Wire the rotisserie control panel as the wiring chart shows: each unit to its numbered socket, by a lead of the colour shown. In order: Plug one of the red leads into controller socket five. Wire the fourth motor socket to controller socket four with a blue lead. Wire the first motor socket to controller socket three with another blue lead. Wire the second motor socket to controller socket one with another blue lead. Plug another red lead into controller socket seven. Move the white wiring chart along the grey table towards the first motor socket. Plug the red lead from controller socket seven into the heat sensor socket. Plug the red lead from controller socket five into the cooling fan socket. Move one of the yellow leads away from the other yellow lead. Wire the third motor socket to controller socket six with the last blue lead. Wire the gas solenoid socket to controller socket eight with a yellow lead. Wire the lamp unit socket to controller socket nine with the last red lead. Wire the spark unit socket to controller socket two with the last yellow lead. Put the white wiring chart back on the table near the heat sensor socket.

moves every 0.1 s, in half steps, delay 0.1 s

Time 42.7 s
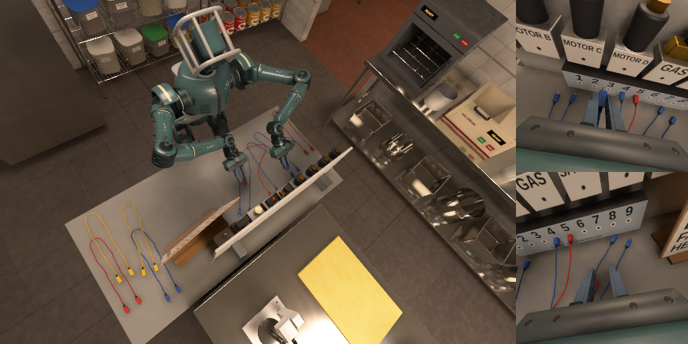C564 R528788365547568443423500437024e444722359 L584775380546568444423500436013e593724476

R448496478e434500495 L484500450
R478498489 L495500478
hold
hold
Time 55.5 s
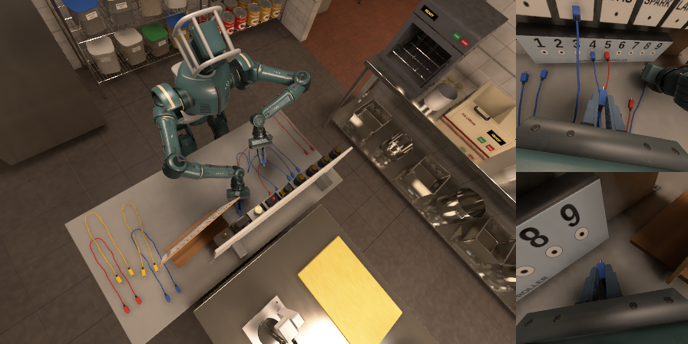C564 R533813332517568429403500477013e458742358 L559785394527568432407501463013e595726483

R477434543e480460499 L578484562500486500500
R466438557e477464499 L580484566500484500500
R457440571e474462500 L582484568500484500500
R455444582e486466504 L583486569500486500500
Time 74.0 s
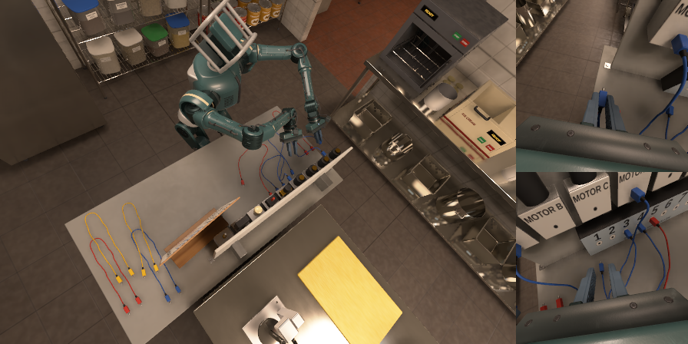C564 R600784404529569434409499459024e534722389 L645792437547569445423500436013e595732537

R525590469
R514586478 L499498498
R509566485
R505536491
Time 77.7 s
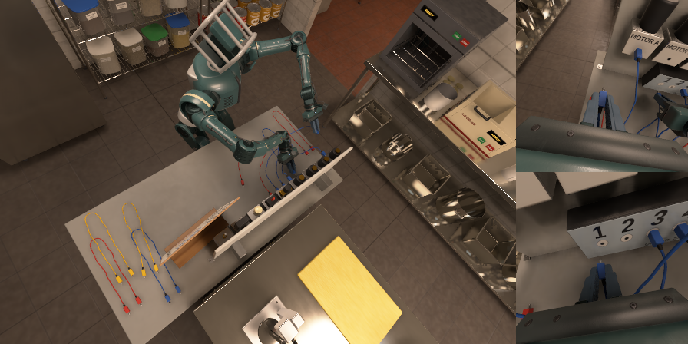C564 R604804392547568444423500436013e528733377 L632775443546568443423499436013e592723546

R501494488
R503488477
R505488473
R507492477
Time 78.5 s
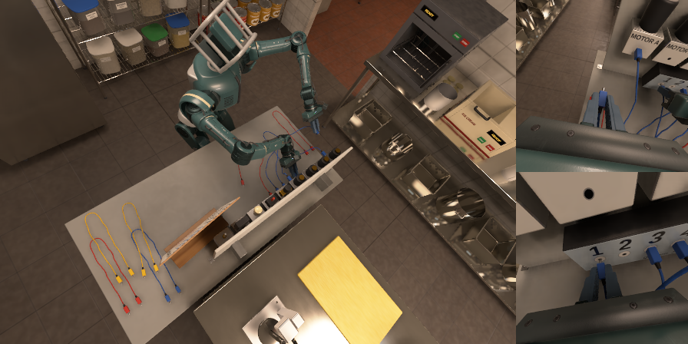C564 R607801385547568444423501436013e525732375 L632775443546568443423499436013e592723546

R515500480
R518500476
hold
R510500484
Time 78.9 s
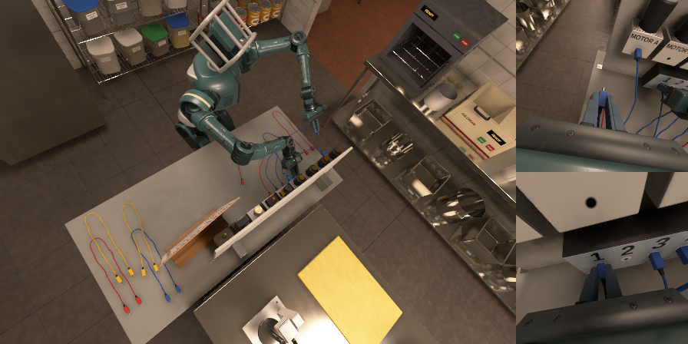C564 R608801383546570445423500436013e525733375 L631774443546568443423499436013e592723546

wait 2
R504500494
R498500501
R496500502
Re501494502
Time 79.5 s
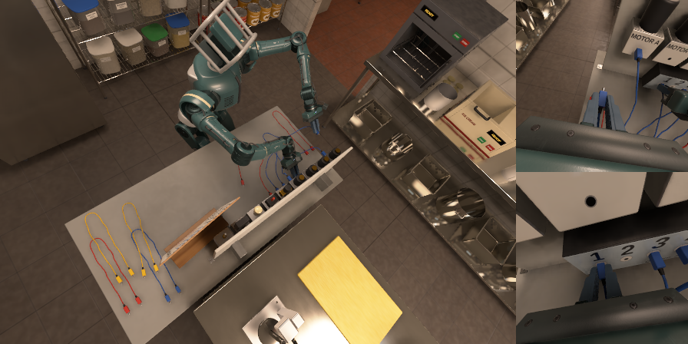C564 R608801383547568444423501436013e525733375 L632775443546568443423499436013e592723546

hold
hold
R496500502500500500511
hold
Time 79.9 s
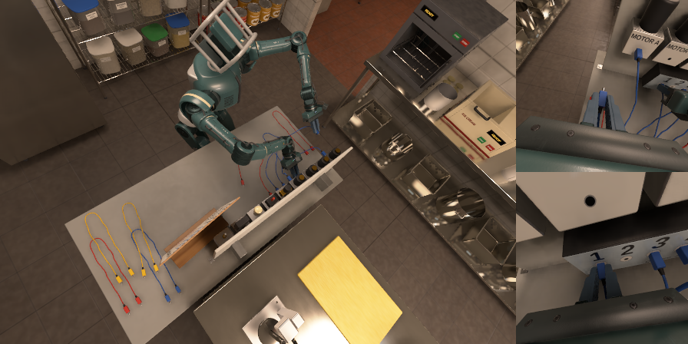C564 R608801383547568444423501436013e526732375 L632775443546568443423499436013e592722546

hold
hold
R497500503
R480496524
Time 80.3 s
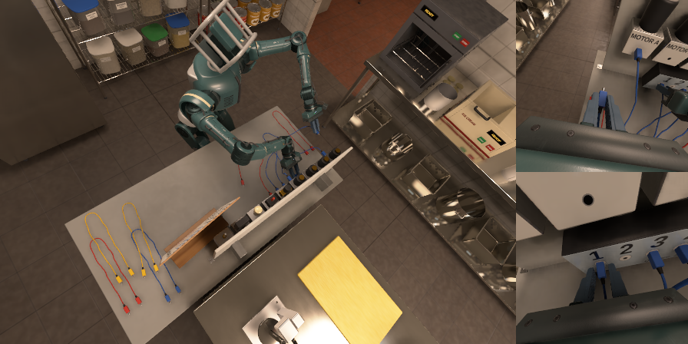C564 R608802383547568444423501436024e525732375 L632775443546568443423499436013e592722546

R461490549
R448484563e501480506
R440478567e502476510
R433464566e496470506
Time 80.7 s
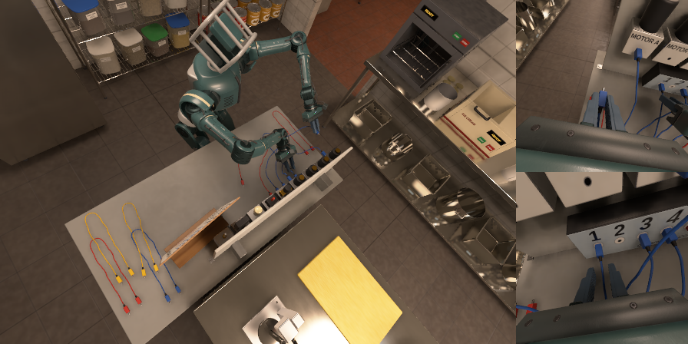C564 R597798395548568444423501436024e525729376 L632775443546568443423499436013e592723546

R428452564e494466507 L496500495
R420448552e487462501 L478500481e499488483
R412454533e477466493 L455500463
R405466499e457476473 L437498448
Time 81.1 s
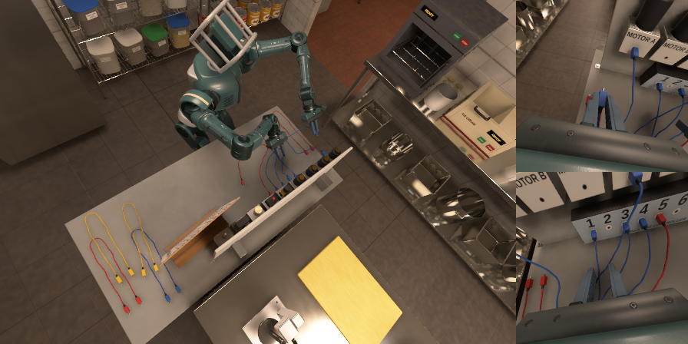C564 R583789406548568444424501435024e523723376 L629775440546568443423499436013e592722545

R404480467e434482455 L428498438
R406490444499502503500 L424500434
R413498434 L426500433
R428500438 L442500425
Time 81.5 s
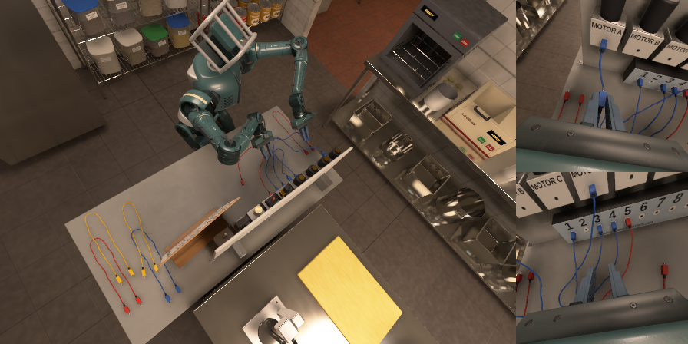C564 R563785398547568444423500436024e510719367 L613775427546568444423500436013e592719533

R447502452500502500500 L466500416e487498414
R472502473 L501502411500502500500
L530500416
L541500431
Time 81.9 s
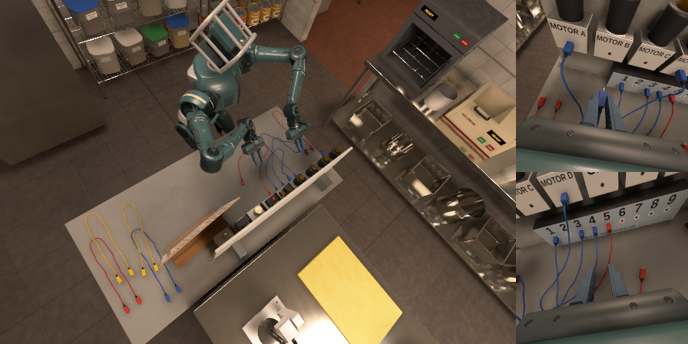C564 R554785390547568444423500436024e494722359 L609775409546569444423500437013e590720516

L535500447499500498500
R499500498 L520498471
hold
L503498501
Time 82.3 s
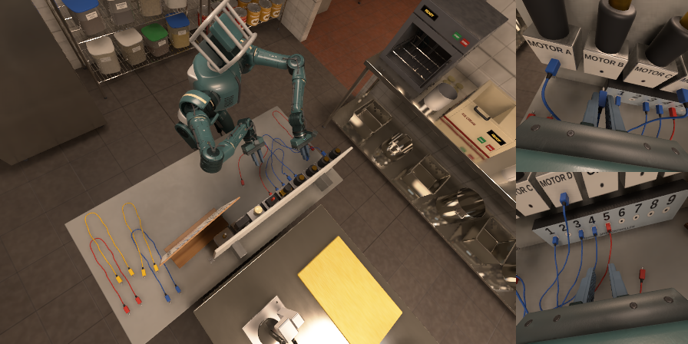C564 R554785390547568444423500436024e494722359 L614775400546568444423500437013e588724505

hold
L502500499
L511496495
L523490492
L525490488
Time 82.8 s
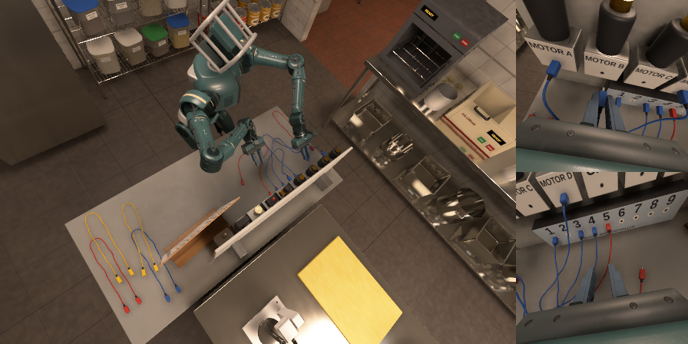C564 R554785390547568444423500436024e494722359 L615774400547568443423500437013e588724505

L523492487e495500489
L518496487
L515498484
R500500500 L512502483
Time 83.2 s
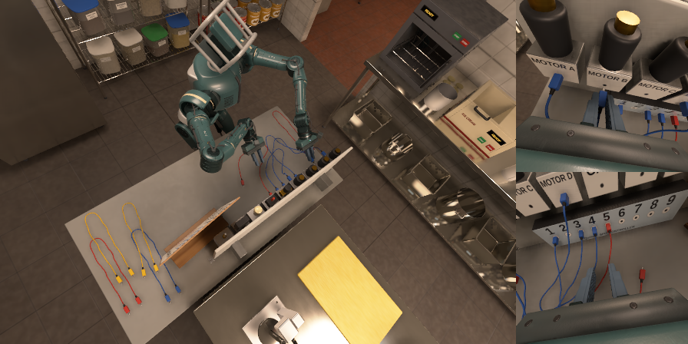C564 R554785390547568444423500436024e494722359 L620772397547568443423500437013e587725502

L517500484
L520500480
L521500479
L517500484
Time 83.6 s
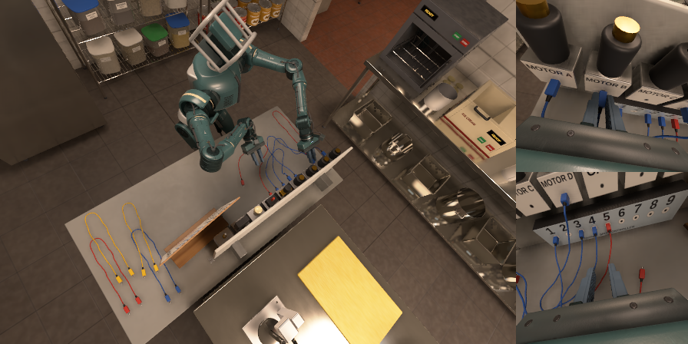C564 R554785390547568443423500436024e494722359 L622773395546569444422500437013e586727499

hold
hold
L508500494
L503500501
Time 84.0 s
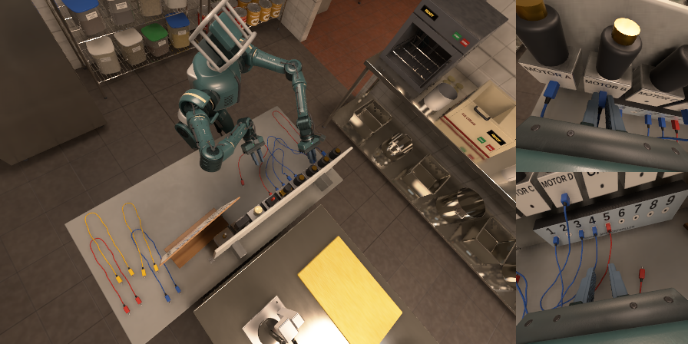C564 R554785390547568443423500436024e494722359 L622773394546570445423500437013e586727498

L502500504
hold
hold
hold
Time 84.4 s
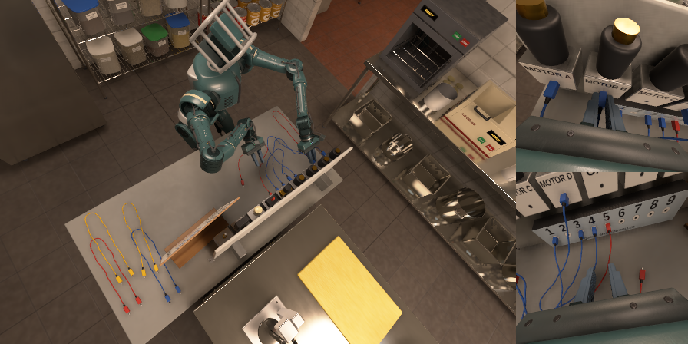C564 R554785390547568444423500436024e494722359 L622773394546568443422500437013e586727500

hold
L501500502500498500511
hold
hold
hold
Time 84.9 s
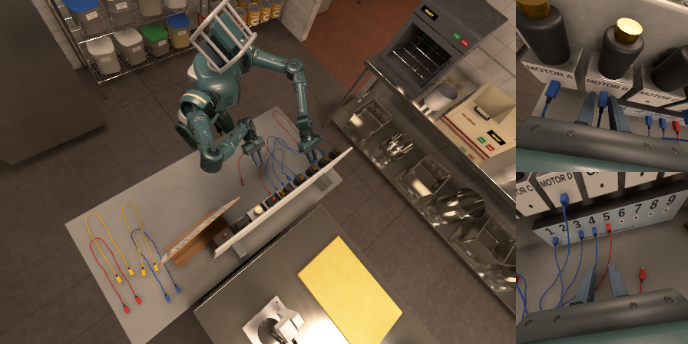C564 R554785390547568444423500436024e494722359 L623773395547568444423500436024e586727500

L490496511
L471490533e508472536
L456486553e510460557
L448486565e511462563
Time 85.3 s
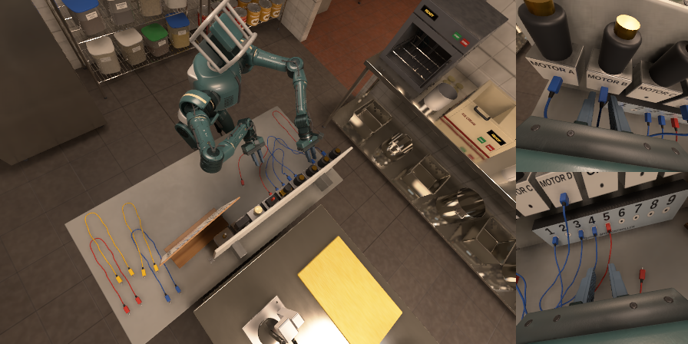C564 R554785390547568444423500436024e494722359 L620772398547568444423500436024e587724503

L445496573e511468568
L445506582e511476572
R511500510 L453514590e511484578
R533500529 L467520596e509492584
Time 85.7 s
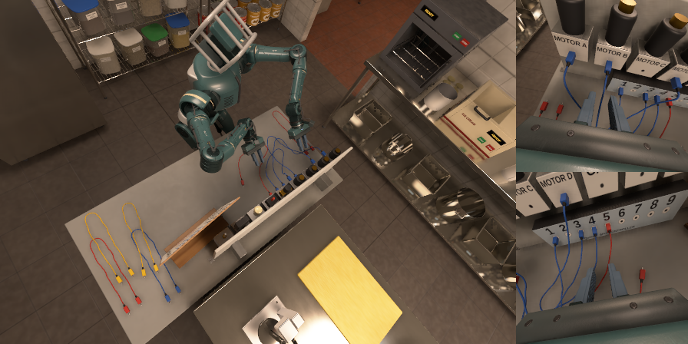C564 R554785390547568444423500436024e494722359 L608771413547568444423500436024e589717517

R554500546e580484541 L496522596e507502589
R569500559e592486553 L531522592e506514592
R575498565e591492560 L559520581e504518586
R575500565e585500560 L572522573e499520580
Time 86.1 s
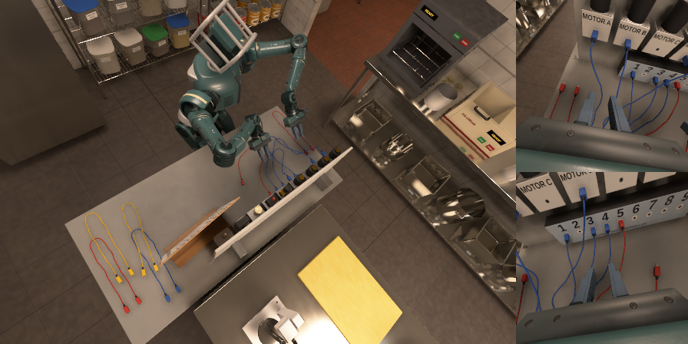C564 R566785400546568443423500437024e514719370 L609775435547568444423500436024e591719540

R575500563e576504562 L579520567e497520570
R575500565e568506563 L583518566e494518560
R569500559e556504560 L583522542
R555500548e543508551 L579530504
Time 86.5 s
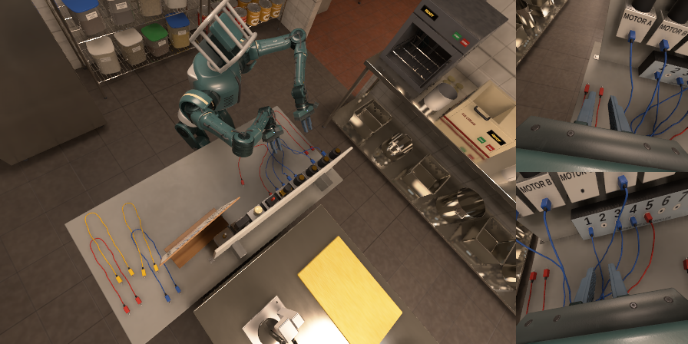C564 R581785412546568443422500437024e526720380 L624779448547568444423500436024e591722551

R537500529 L561552479
R517500512 L534580478
L514590487
R500500500 L505580491500500500500
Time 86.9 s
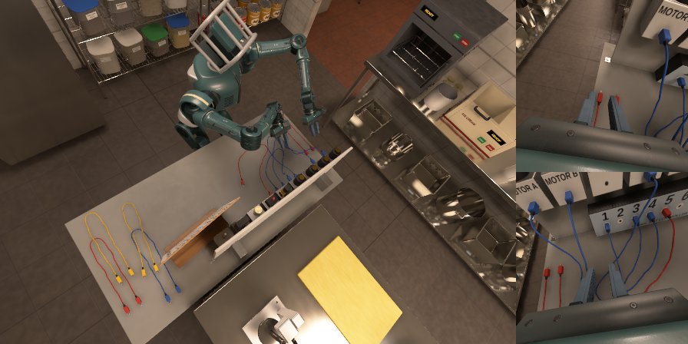C564 R589785419546568443423500437024e532721387 L637790446546568444423500436024e594728547

L502554495
L500524496e503512492
L500504500e500496496
hold
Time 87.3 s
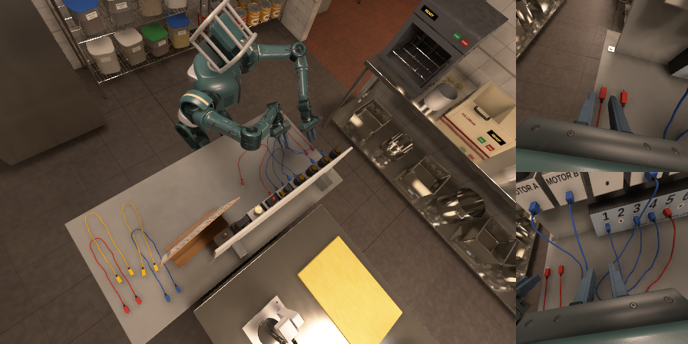C564 R589785419547568443423500436024e532721387 L637802445546568444423500436024e595735543

hold
L510518482
L517534466
L516540467
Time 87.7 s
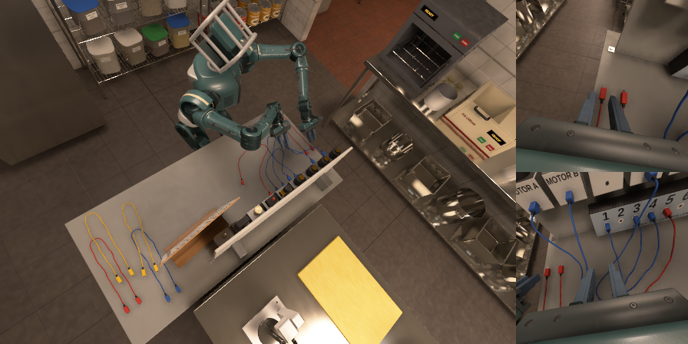C564 R589785419547568443423500436024e532721387 L638803444547568444423500436024e596736542

L511534480
L507532490
L505530496
L502520499
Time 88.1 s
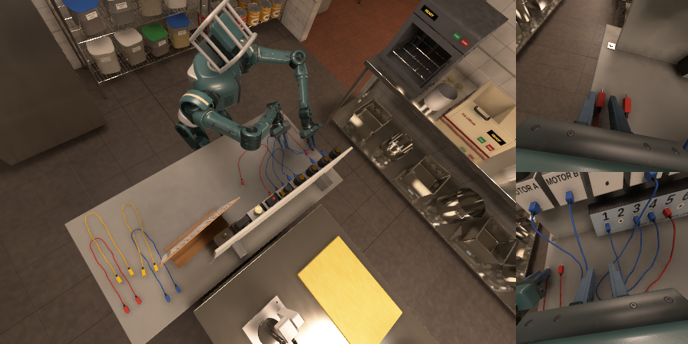C564 R589785419547568443423500436024e532721387 L641811439546568444423500436024e597742535

L500506500
hold
L500500500500500500476
hold
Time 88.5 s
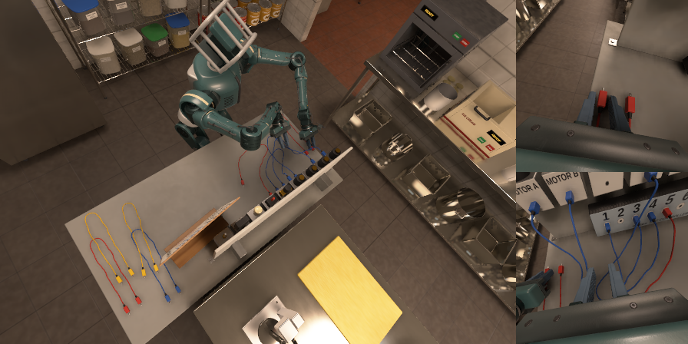C564 R589785419547568443423500436024e532721387 L641813439546568444423500436024e597744535

hold
hold
hold
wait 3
L498474505
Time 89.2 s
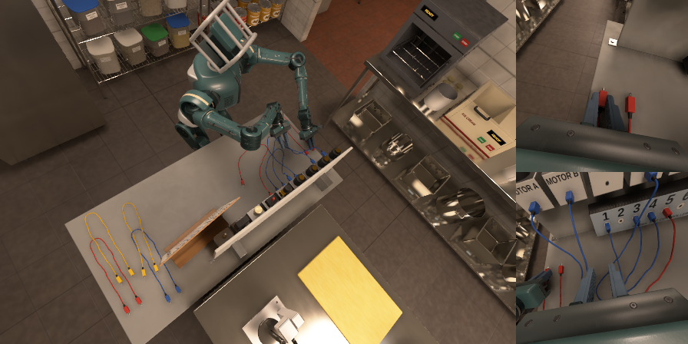C564 R589785419547568443423500436024e532721387 L641813439546568444423500436013e597744535

L494450511e498464519
L501440522e496454524
R503500503 L515448533e495458527
R524496518 L539460548500500500500e493468534
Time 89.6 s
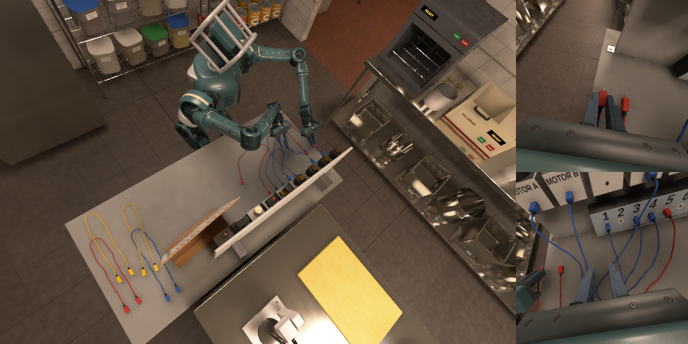C564 R589785419547568443423500436024e532721387 L641805441547568444423500436013e596738538

R545492537 L559470561e491474539
R562490553 L569478570e491490544
R572488562 L569478570e492506545
R577486564500500500500 L569478570e493516543
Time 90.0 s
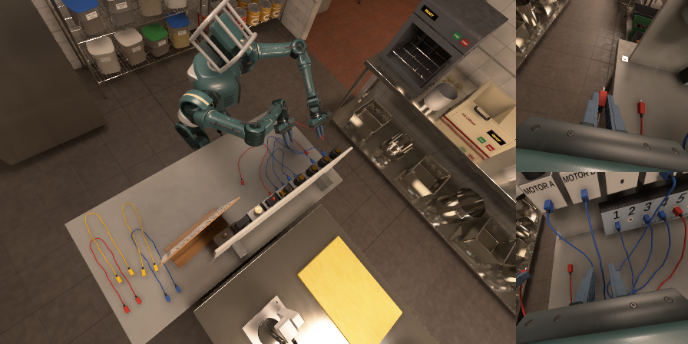C564 R597784426546568443423500437024e537722395 L651798453547568444423500436013e594733547

R578486561 L566480569
R581486549500500500500 L554484557
R584492530 L541486543
R572520500 L524492524
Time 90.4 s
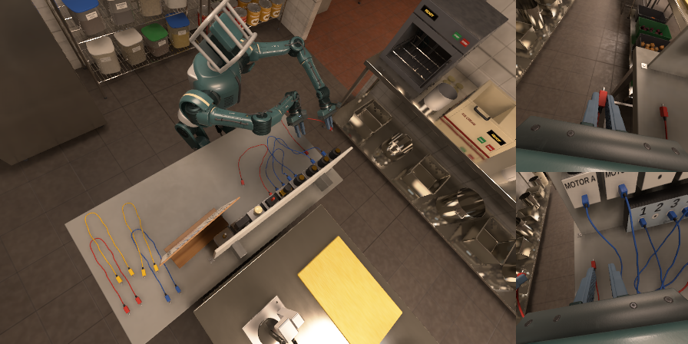C564 R614781438546568443422499437024e544725412 L665793467547568443423500436013e593737554

R555550477
R534576474e510546507
R516588482e509548505
R507582490e507544506
